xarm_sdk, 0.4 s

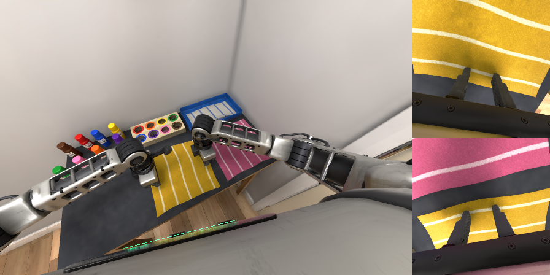R 368 -60 784, 0 0 -100, -98 -21 0, 39. L 324 139 784, 0 0 -100, -98 -22 0, 39. Base. Head -12 55. Camera 111 -15 1313, 56 -12 -82, -21 -98 0
right.set_servo_cartesian([367.8, -59.8, 784.4, 179.8, -0.1, -77.7])
right.set_gripper_position(304)
left.set_servo_cartesian([324.0, 139.5, 784.0, 179.9, -0.1, -77.4])
left.set_gripper_position(304)
base.move(0.0, 0.0, 0.0)
head.move(-11.9, 55.0)

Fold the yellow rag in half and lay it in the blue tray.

right.set_servo_cartesian([368.0, -59.7, 782.0, 179.9, 0.0, -77.6])
left.set_servo_cartesian([324.1, 139.5, 779.8, 179.9, -0.1, -77.4])
head.move(-12.0, 55.0)
